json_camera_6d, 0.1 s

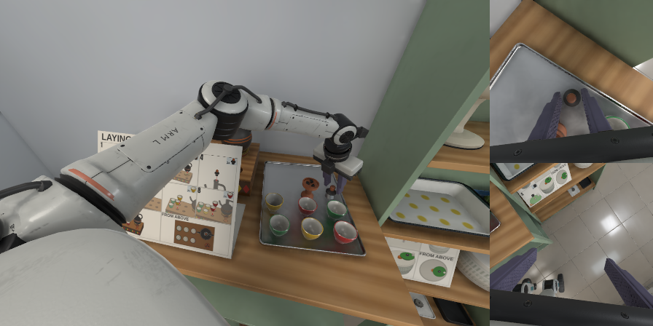R 436 186 53, 21 69 69, 57 49 -66, 128. L 309 80 631, 30 63 71, 55 50 -67, 38. Base. Head 40 37. Camera 497, 0 -80 -60
{"right": {"position": [0.436, 0.186, 0.053], "rotation": [0.794, -0.535, 0.287, 0.569, 0.489, -0.661], "gripper": 0.128}, "left": {"position": [0.309, 0.080, 0.631], "rotation": [0.782, -0.591, 0.196, 0.547, 0.501, -0.671], "gripper": 0.038}, "base": [0.000, 0.000, 0.000], "head": [0.702, 0.639]}

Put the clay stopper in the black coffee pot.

{"right": {"position": [0.436, 0.187, 0.052], "rotation": [0.794, -0.536, 0.287, 0.569, 0.490, -0.661], "gripper": 0.128}, "left": {"position": [0.309, 0.085, 0.634], "rotation": [0.782, -0.592, 0.196, 0.547, 0.500, -0.671], "gripper": 0.038}, "base": [0.000, 0.000, 0.000], "head": [0.701, 0.639]}
